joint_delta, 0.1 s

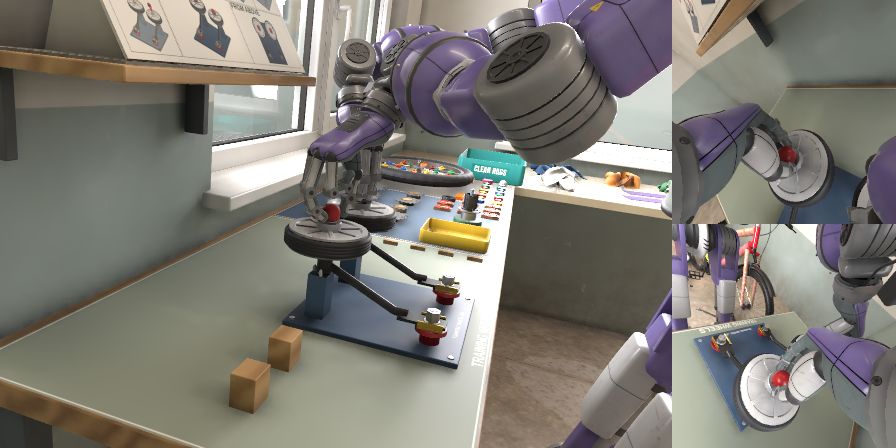R joints 66 23 -70 58 100 -79 -93, 456 -76 165, 0 0 -100, -47 88 0, 23, tips 15 27 125, 24 64 126, 6 66 125, -10 40 66. L joints 48 13 -61 88 4 -109 104, 456 73 166, 0 -1 -100, -59 -81 1, 23, tips 15 -27 125, 24 -65 125, 6 -65 126, -10 -40 66. Torso joints 534. Base. Camera 231 756 349, 29 -92 -27, -94 -33 10

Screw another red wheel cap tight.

R500500500500500500500498t500499499i500499499m500496500r499501500 L500500500500500500500485t500501500i500503500m500500499r500500500
